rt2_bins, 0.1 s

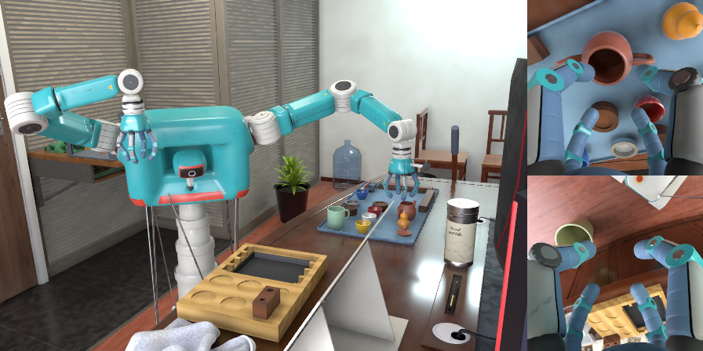R 310 -138 280, -1 0 -100, 24 97 0, 51, tips 0 -32 123, 32 0 123, 0 32 123, -32 0 123. L 286 686 88, 1 3 -100, 97 -22 0, 53, tips 0 33 123, 34 0 123, 0 -34 123, -33 0 123. Base. Camera 1635 3 564, -95 16 -26, 17 98 -3

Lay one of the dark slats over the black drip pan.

0 128 128 128 128 128 128 152 128 128 128 128 128 128 128 128 128 128 128 128 117 144 128 126 128 138 148 128 128 128 128 128 128 128 128 128 128 128 128 128 128 128
